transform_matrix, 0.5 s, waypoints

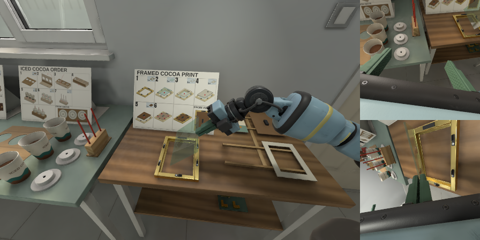R 559 -229 146, 36 63 -69, -28 -63 -72, 2. L 473 328 238, 67 -48 -56, -67 -72 -18, 110. Base. Camera 225 -30 472, 76 -28 -58, -35 -94 0
right matrix: 0.891 -0.281 0.357 0.559 -0.452 -0.631 0.630 -0.229 0.049 -0.723 -0.689 0.146; gripper: 0.002
left matrix: 0.317 -0.666 0.675 0.473 -0.498 -0.723 -0.479 0.328 0.807 -0.184 -0.561 0.238; gripper: 0.110
base: 0.000 0.000 0.000

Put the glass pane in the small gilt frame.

right matrix: 0.891 -0.276 0.361 0.566 -0.451 -0.638 0.624 -0.200 0.058 -0.719 -0.693 0.134; gripper: 0.000
left matrix: 0.317 -0.667 0.675 0.473 -0.498 -0.722 -0.480 0.328 0.808 -0.184 -0.560 0.238
